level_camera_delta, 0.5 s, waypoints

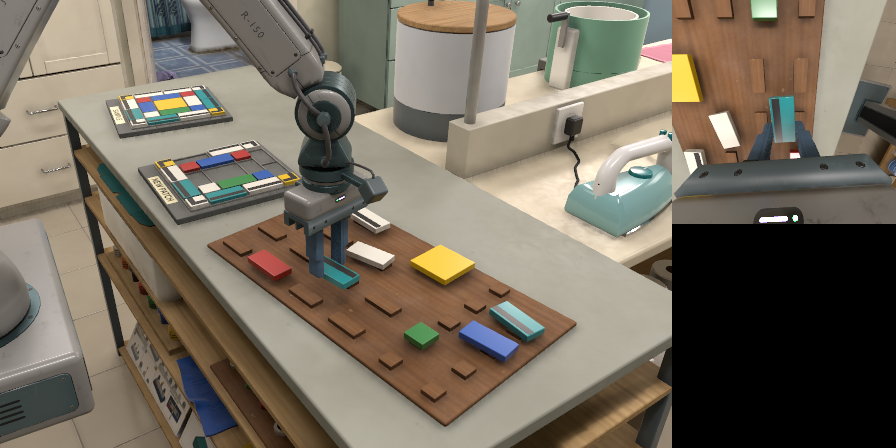R -13 495 744, 0 100 0, -70 0 -72, 32. Base. Camera 561, 0 51 86, 100 0 0

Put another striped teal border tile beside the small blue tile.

R451495681500514500468 B500500500
